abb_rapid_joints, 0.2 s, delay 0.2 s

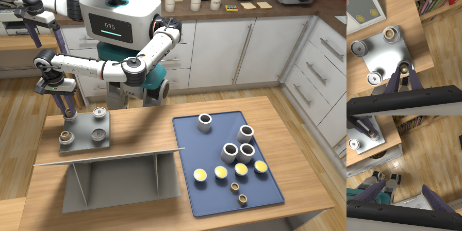R joints 111 69 -71 136 -56 110 -106, 259 -259 232, 0 0 -100, 0 -100 0, 128. L joints 88 0 -84 75 87 -96 93, 457 -62 91, 0 0 -100, 31 -95 0, 28. Torso joints 363. Base. Camera 928 560 837, -63 -20 -75, -35 93 5
T_ROB_R: MoveAbsJ [110.5,68.9,-71.0,136.0,-55.8,109.6,-105.6], vmax, fine, tool0;
T_ROB_R: g_MoveTo 128.0;
T_ROB_L: MoveAbsJ [88.5,-0.3,-83.9,74.8,86.8,-95.7,93.1], vmax, fine, tool0;
T_ROB_L: g_MoveTo 27.8;
Set_torso [363.2];
Set_base [0.0,0.0,0.0];

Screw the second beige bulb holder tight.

T_ROB_R: MoveAbsJ [109.5,69.6,-71.6,137.0,-57.1,108.6,-105.9], vmax, fine, tool0;
T_ROB_L: MoveAbsJ [87.3,-0.1,-84.4,75.0,85.9,-94.8,44.6], vmax, fine, tool0;
T_ROB_L: g_MoveTo 17.9;
Set_torso [371.8];
